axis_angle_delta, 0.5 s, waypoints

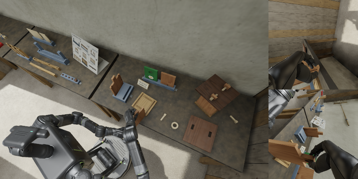R 477 -143 268, 74 3 -67, -2 100 2, 10, tips 15 31 124, 24 56 125, 5 57 125, -10 43 56, -22 41 51. L 357 -115 58, 77 2 -64, -2 100 1, 14, tips 15 -32 124, 23 -61 125, 6 -61 125, -10 -41 66, -21 -39 60. Base. Camera 332 -444 1251, 25 39 -89, 67 -73 -13

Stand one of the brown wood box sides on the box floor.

right position: 0.3 0.3 -0.1; rotation: 0.11 0.21 0.97 0.8; gripper: 0.0; thumb: 0.2 2.4 -0.9; index: -0.2 -1.1 -0.5; middle: 0.0 -1.2 -0.7; ring: 0.0 -0.1 0.0; little: 0.0 0.0 0.0
left position: 3.4 -1.7 -0.7; rotation: -0.13 0.38 0.92 0.1; gripper: 1.4; thumb: 0.0 0.0 0.0; index: 0.0 0.0 0.0; middle: 0.0 0.0 0.0; little: 0.1 0.0 -0.1
base: 0.0 0.0 0.0
